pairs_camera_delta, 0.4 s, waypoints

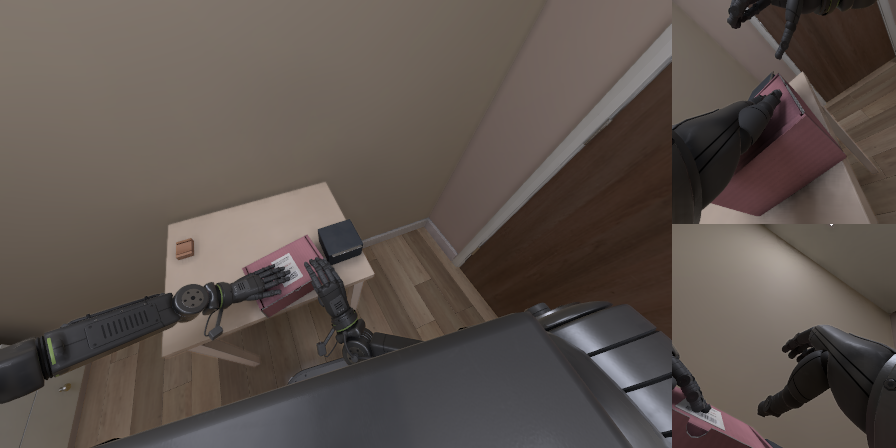R -61 129 568, -56 -52 65, -9 -74 -67, 71, tips 12 -3 105, 18 81 106, 3 80 106, -11 81 102, -24 81 89. L -203 206 654, 23 44 87, -81 59 -9, 26, tips 46 -87 62, 23 -121 80, 5 -130 84, -14 -122 81, -34 -105 70. Base. Head -15 54. Camera 1472, 0 -59 -81

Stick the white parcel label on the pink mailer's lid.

R: position x=+0 y=+0 z=+1 rotation rx=+0.0 ry=+0.0 rz=+0.0 grip=-1 thumb thumb_x=+0 thumb_y=+0 thumb_z=+0 index index_x=+0 index_y=-1 index_z=+0 middle middle_x=+0 middle_y=+0 middle_z=+0 ring ring_x=+0 ring_y=+0 ring_z=+0 little little_x=+0 little_y=-1 little_z=+0 | L: position x=-30 y=-21 z=+19 rotation rx=-0.6 ry=+2.5 rz=+4.7 grip=-2 thumb thumb_x=+0 thumb_y=+0 thumb_z=+0 index index_x=-1 index_y=+0 index_z=+2 middle middle_x=-2 middle_y=+2 middle_z=+0 ring ring_x=-2 ring_y=+0 ring_z=+1 little little_x=+0 little_y=+0 little_z=+0 | base forward=+0 left=+0 turn_left=+0.0
